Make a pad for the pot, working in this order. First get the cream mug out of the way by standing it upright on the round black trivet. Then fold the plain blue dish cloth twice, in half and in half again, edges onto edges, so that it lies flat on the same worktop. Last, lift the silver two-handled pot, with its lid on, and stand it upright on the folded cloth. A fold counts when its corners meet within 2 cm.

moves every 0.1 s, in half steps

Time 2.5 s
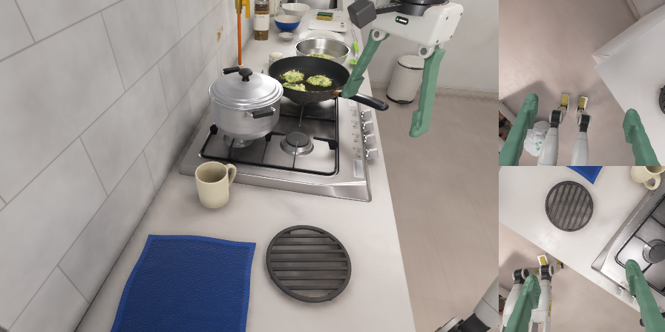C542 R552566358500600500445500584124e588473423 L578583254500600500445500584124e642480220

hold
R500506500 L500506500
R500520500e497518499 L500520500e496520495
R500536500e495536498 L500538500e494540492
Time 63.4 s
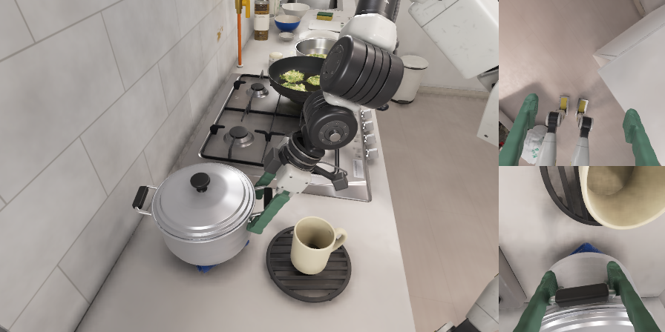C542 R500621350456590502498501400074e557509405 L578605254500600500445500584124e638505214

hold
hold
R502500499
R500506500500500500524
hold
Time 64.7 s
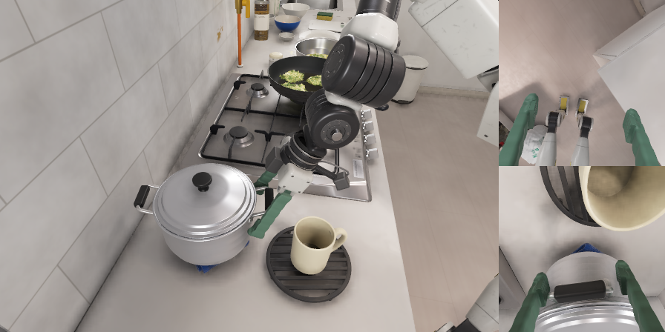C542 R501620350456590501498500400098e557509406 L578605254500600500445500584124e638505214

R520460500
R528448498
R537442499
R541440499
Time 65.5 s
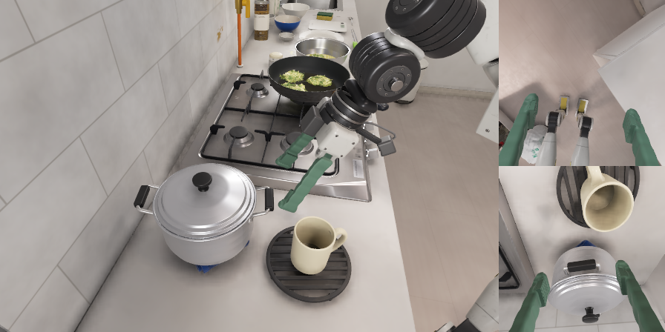C542 R514599349456590501498500400098e570498411 L578605254500600500445500584124e638505214

hold
hold
hold
hold
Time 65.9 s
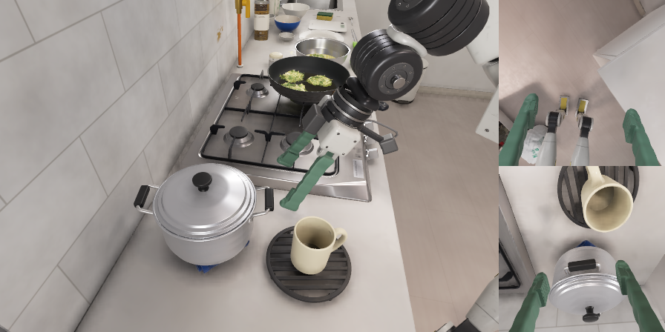C542 R514599350456590501498501400098e571498411 L578605254500600500445500584124e638505214

hold
R500500500
hold
hold
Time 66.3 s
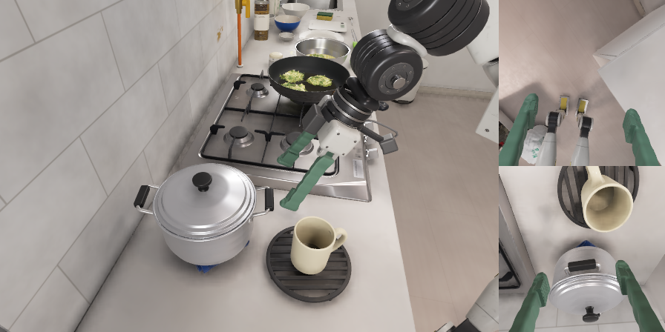C542 R514599350456590501498501400098e571498411 L578605254500600500445500584124e638505214

hold
hold
hold
hold
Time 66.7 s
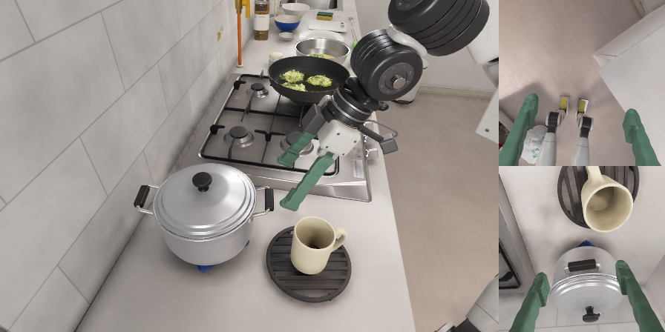C542 R515599350456590501498501400098e571498411 L578605254500600500445500584124e638505214

done
